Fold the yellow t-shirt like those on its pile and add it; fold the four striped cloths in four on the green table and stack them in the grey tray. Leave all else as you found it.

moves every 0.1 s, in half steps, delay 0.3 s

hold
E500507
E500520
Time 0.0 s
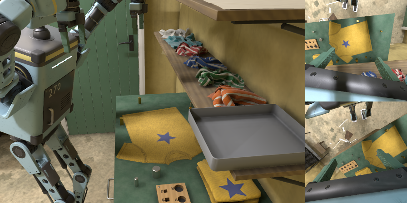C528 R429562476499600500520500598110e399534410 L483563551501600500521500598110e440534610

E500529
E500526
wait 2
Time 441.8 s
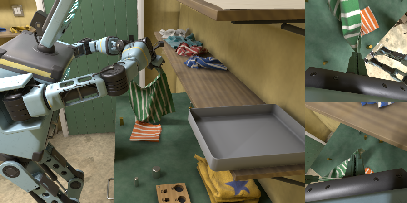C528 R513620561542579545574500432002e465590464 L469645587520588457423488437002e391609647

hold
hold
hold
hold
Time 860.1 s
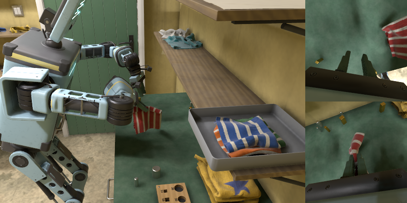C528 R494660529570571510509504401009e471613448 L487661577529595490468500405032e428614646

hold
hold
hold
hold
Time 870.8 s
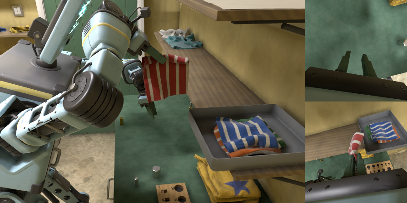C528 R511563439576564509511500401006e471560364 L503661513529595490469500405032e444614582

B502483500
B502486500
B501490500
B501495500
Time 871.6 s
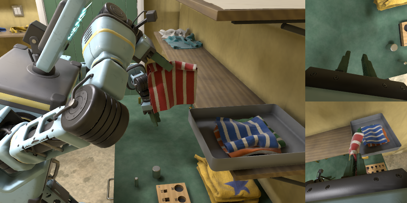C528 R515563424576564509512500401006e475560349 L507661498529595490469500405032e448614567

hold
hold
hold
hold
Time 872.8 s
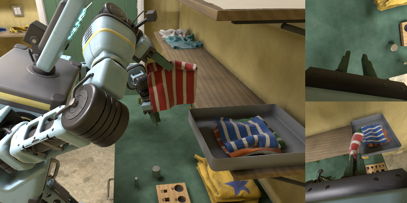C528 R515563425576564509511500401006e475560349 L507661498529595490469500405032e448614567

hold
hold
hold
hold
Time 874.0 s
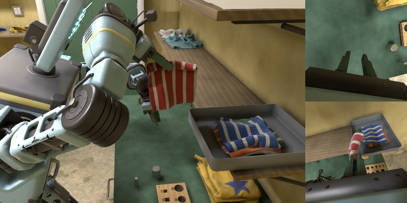C528 R515563425576564509511500401006e475560349 L507661498529595490469500405032e448614567

hold
hold
hold
hold
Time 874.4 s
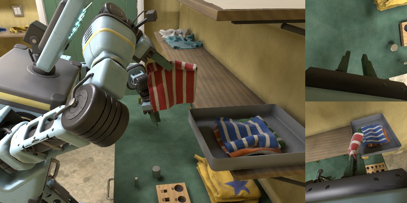C528 R515563425576564509511500401006e475560349 L507661498529595490469500405032e448614567

hold
hold
hold
hold
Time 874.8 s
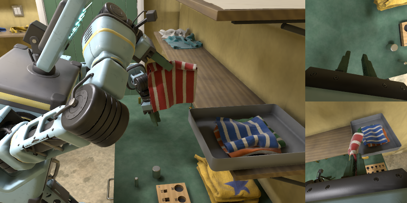C528 R515563425576564509511500401006e475560349 L507661498529595490469500405032e448614567

R506500501
R514500500
R524502501
R530502501500500498500
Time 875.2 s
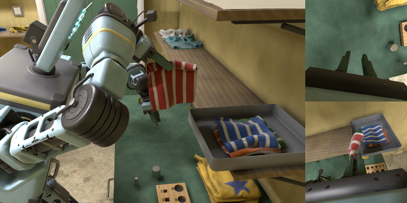C528 R515563425576564509511500401006e475560349 L507661498529595490469500405032e448614567

R536502502
R542502503502500498500
R546504501502500498500
R548504499
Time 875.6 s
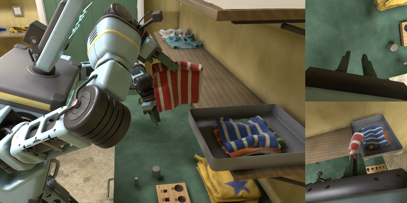C528 R520564425576564509511500401006e476561350 L507661498529595490469500405032e448614567

R546504501500500498500
R546504501
R546504501502500498500
R546504501502500496500
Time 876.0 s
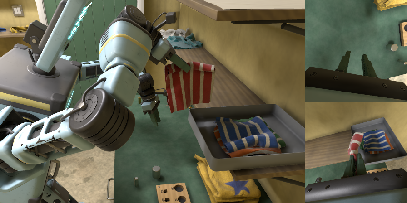C528 R529564425577563509511501401006e477563351 L507661498529595490469500405032e448614567

R546506501
R546506501
R544504501502500500500
R544504501504500500500
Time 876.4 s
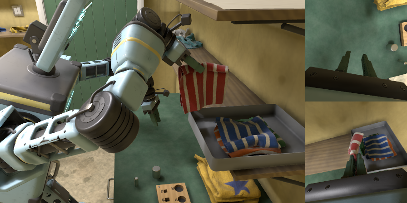C528 R540566425578562510511502401006e480566353 L507661498529595490469500405032e448614567

R546506499504500500500
R546506499504500500500
R544506499504500500500
R544510499504500502500
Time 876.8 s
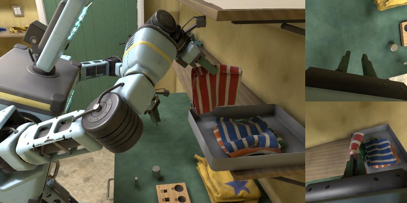C528 R550567425578562511511503401006e482568356 L507661498529595490469500405032e448614567

R543512497506500503500
R541514494508500503500
R533516492508500503500
R525516493508500505500
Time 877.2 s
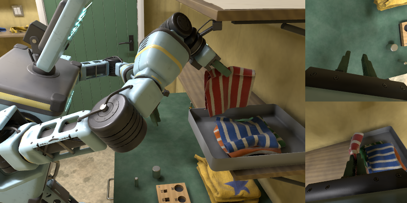C528 R560569425577563513511506401006e484570359 L507661498529595490469500405032e448614567

R519512494
R513510495504500502500
hold
R502500498
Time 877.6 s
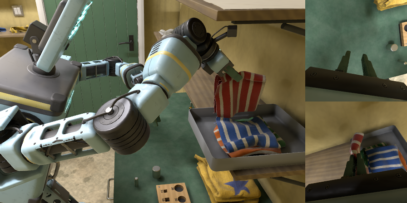C528 R567572424575565516511512401006e485573360 L507661498529595490469500405032e448614567

hold
hold
hold
hold
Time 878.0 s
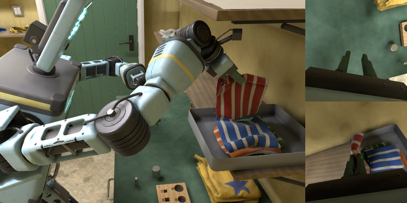C528 R569574423574565517511514402006e485574361 L507661498529595490469500405032e448614567

hold
hold
hold
hold
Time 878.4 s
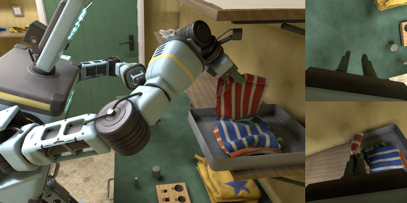C528 R569573423574565517511514402006e485574361 L507661498529595490469500405032e448614567

R500500496
R501502490502500500500
R502502484502500502500
R502502480502500504500
R503502476504500504500
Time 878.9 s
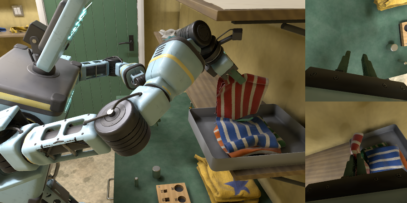C528 R569573423574565517511514402006e485574360 L507661499529595490469500405032e448614567

R503506472e496504477
R503508470502498502500e495504475
R503510470502498504500e494504477
R503514472
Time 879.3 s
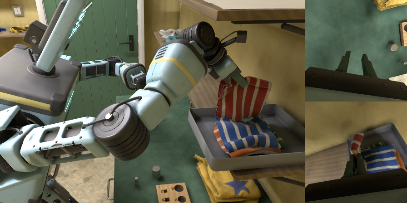C528 R570574418572567519511516402006e485574358 L507661499529595490469500405032e448614567

R503514472498500502500
R501518474
R503520474498500502500
R503520474498500502500
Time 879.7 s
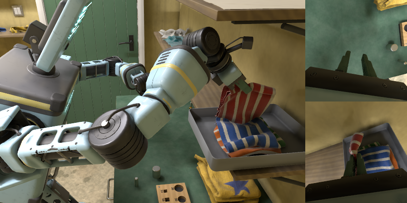C528 R570577411571568520511517402006e484576353 L507661498529595490469500405032e448614567

R503520476498500502500
R502522478498500502500
R502522480496500502500
R502520482
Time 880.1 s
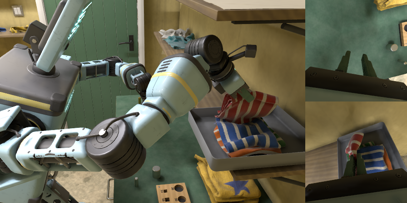C528 R571581406570569519511515402006e483578349 L507661498529595490469500405032e448614567

R502518486498500500500
R501514490
R501508492
R500504496
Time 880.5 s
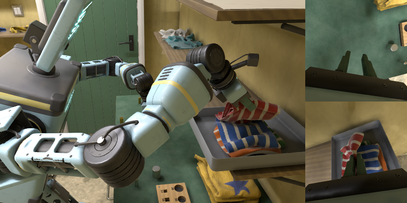C528 R571585402570570517511513401006e482580345 L507661498529595490469500405032e448614567

hold
hold
hold
hold
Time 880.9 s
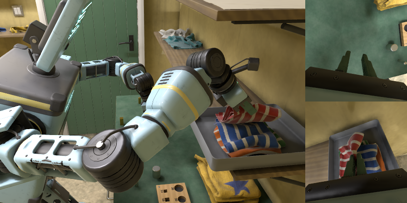C528 R571587400570570517511513401006e482582344 L507661498529595490469500405032e448614567

hold
R500502498498500502500
R500506496
R501508492498500500500
R501512488496500500500
R502514486496500500500
R502516486496500500500
R502518486494500499500
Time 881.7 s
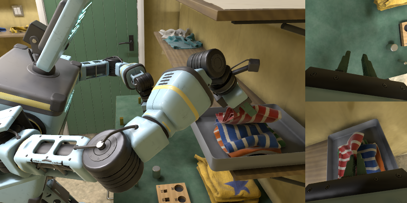C528 R572588399569570516511511401006e482582343 L507661499529595490469500405032e448614567

R502520484494500499500
R502520486494500499500
R502520486492500499500
R501518488492500499500
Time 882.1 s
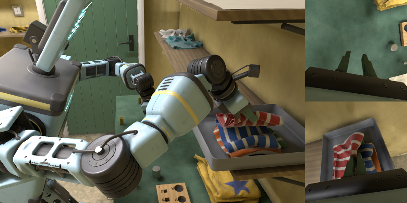C528 R572592396570571513511507401006e481584341 L507661498529595490469500405032e448614567

R501516490494500499500
R501510494496500500500
R500508496
R500504498498500500500
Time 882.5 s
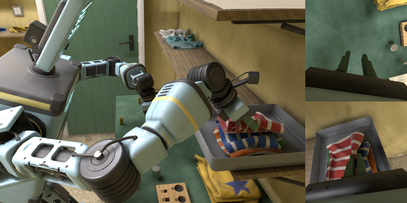C528 R572596393570571510512502401006e481585340 L507661498529595490469500405032e448614567

hold
hold
hold
hold
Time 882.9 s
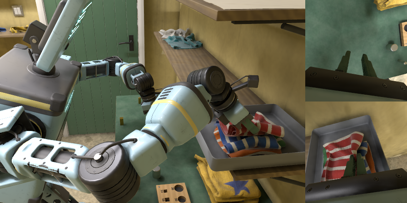C528 R572598392570571508512500401006e481586339 L507661498529595490469500405032e448614567

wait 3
R500500498
R500500498500502500507
R500500496
R501500494500500500517
R501502490
R501502490502500500511
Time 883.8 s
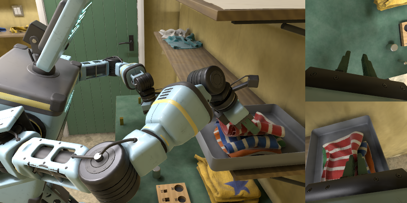C528 R572598392570571507511500401013e481586339 L507661498529595490469500405032e448614567

R501500490
R501498490500500500510
R501498490
R501498490500500500507
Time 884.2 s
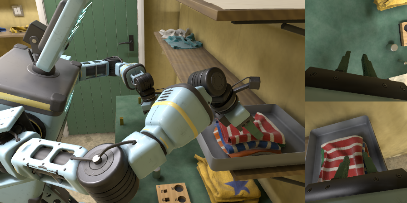C528 R573598390570571508511500401037e480586338 L507661498529595490469500405032e448614567

R501498492
R501498494500500500504
R500498496
hold
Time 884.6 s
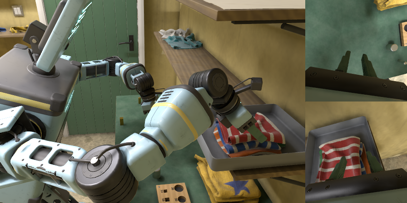C528 R573598388570571508511500401054e480586337 L507661498529595490469500405032e448614567

R500500498
hold
hold
hold
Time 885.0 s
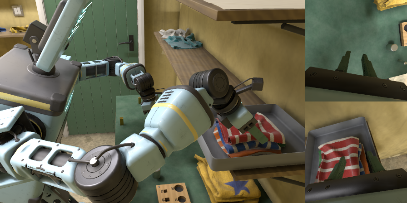C528 R573597387570571508511500401058e480586337 L507661498529595490469500405032e448614567

R500492500
R498484500
R494474499500500498500
R488470499
R482462498500500498500
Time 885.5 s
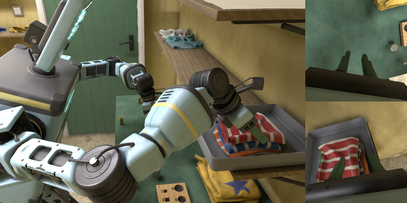C528 R573596387570571508511500401058e479586337 L507661498529595490469500405032e448614567

R476458497
R470460503498498498500
R463464508500494496500
R458470513500494496500
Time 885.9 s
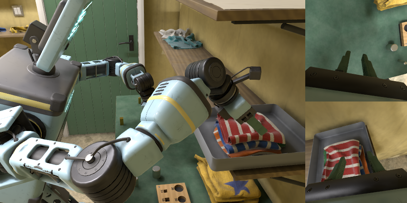C528 R570589387571570508511500401058e479584336 L507661498529595490469500405032e448614567

R458476515500494498500e487484487
R457482521500494500500
R455486521500496500500
R459492522500496498500
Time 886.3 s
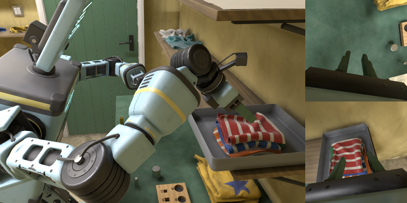C528 R562581389573568511515500401058e476581333 L507661498529595490469500405032e448614567

R468494517500496498500
R477498511
R483498508
R491500505
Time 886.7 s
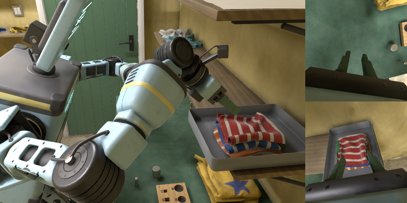C528 R552579393573567513518499402058e474579331 L507661498529595490469500405032e448614567

R498500502
hold
R500500500500498500500
hold
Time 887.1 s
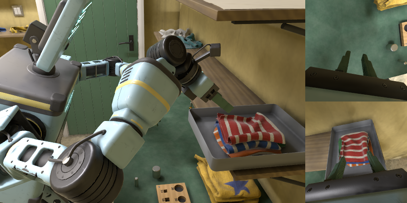C528 R549578395573567514519499402058e473579330 L507661498529595490469500405032e448614567

hold
R492500501500500500505 L496498502500500500504
R484500502500500500512 L492498503500500500516
R471500505500498500500 L487496505
R463500506502498500510 L483494506500500500517
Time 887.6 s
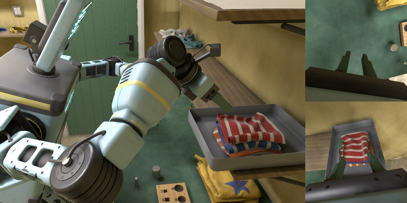C528 R549578395573567514520499402058e473579330 L507661498529595490469500405032e448614567

R453500507502498500500 L479492510
R445500506500496502510 L475492511500500500521
R441500507500496502500 L475492511
R443500508500496500506 L475492509500500500515
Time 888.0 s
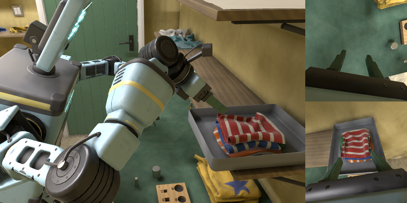C528 R544578396573567515520500402080e471579328 L504660499529595490469500405062e446613569

R451502507500496500500e483492486 L477494507
R459500504500498500504 L481496508500500500506
R470500503500498502500 L485496506
R479500504 L491496505
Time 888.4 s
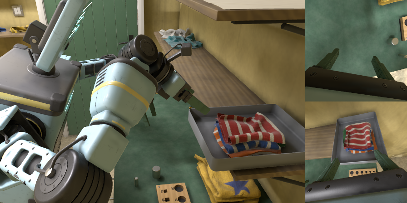C528 R531578397572567517523500403096e468579325 L499658502529595490469500405094e442612572

R490500503 L496498502
hold
hold
hold
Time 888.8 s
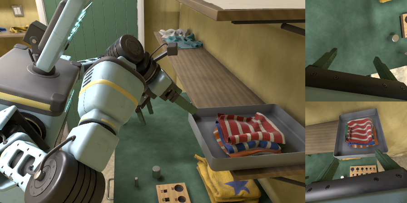C528 R524578398572567518525500403100e466578323 L496657503530595490469500405100e439612574

hold
hold
hold
hold
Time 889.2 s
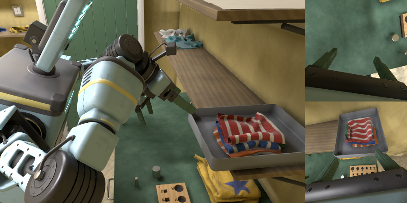C528 R524578398572567518525500403100e466578323 L495657503529595490469500405100e439612574

hold
hold
hold
hold
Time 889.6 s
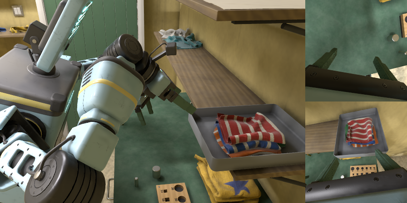C528 R524578398572567518525500403100e466578323 L495657503529595490469500405100e439612574

done
